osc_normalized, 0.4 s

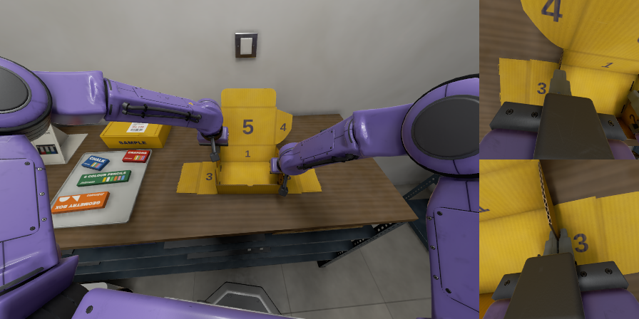R 566 -91 22, 48 5 -87, 11 -99 0, 6. L 578 149 100, 33 3 -94, 9 -100 0, 0. Base. Head 7 49. Camera 125 10 579, 65 8 -76, 12 -99 0

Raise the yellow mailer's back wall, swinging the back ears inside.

[0.001, 0.000, -0.015, -0.004, 0.009, 0.001, 0.99, -0.219, 0.070, -0.184, -0.027, 0.276, 0.001, 1.00, 0.001, 0.000, -0.001, 0.000, 0.000]
